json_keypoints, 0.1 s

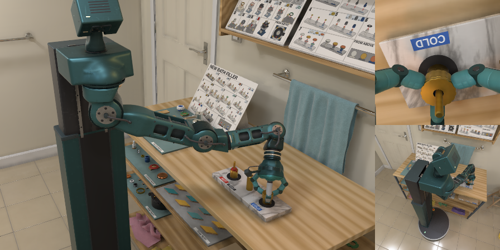R 334 499 50, 0 0 -100, -73 69 0, 34, tips 0 -25 135, 23 13 135, -21 12 135. Base. Camera 1197 -385 899, -77 48 -42, 52 85 1
{"arm": {"points": [333.5, 499.1, 169.8, 353.6, 480.7, 49.8, 314.3, 517.9, 49.8], "thumb": [0.0, -24.8, 135.2], "index": [22.9, 13.2, 134.7], "middle": [-21.5, 12.4, 135.2]}, "base": [0.0, 0.0, 0.000]}

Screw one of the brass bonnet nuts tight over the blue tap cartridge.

{"arm": {"points": [332.5, 499.5, 170.1, 347.3, 486.3, 50.1, 318.3, 513.3, 50.1], "thumb": [0.0, -23.4, 134.2], "index": [19.4, 11.7, 133.2], "middle": [-18.0, 10.9, 133.7]}, "base": [0.0, 0.0, 0.001]}
